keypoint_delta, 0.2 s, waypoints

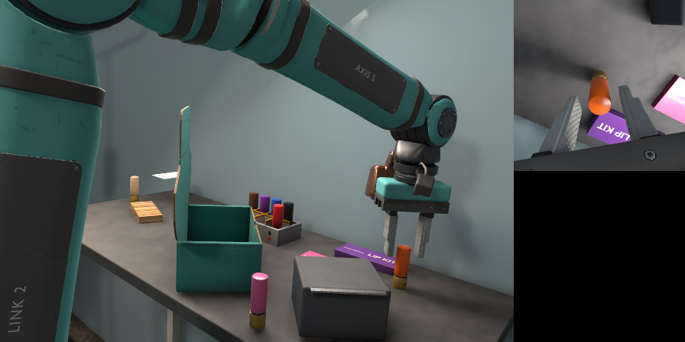R 270 257 678, -1 100 0, -100 -1 -3, 42. Base. Camera 329, 1 19 98, 100 -6 0

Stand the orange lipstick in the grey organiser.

R500507500
